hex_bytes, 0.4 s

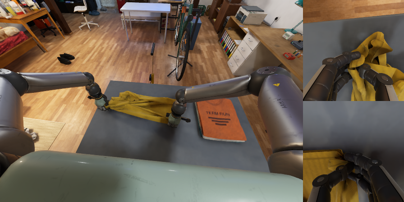R 151 715 296, 0 100 -1, -25 -1 -97, 0, tips 0 -8 141, 23 -9 142, 0 3 147, -23 -8 142. L -363 712 431, 0 100 0, 27 0 96, 1, tips 0 10 144, 23 5 143, 0 -9 149, -23 2 144. Base. Head 5 55. Camera 734, 0 82 57, 100 0 0

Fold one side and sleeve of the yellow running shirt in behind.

7FA7FD6DC800800800FFC80080D7F7800800800800800800800800800800800800800800800FFF800800800800800800800800800800800800800800800800800
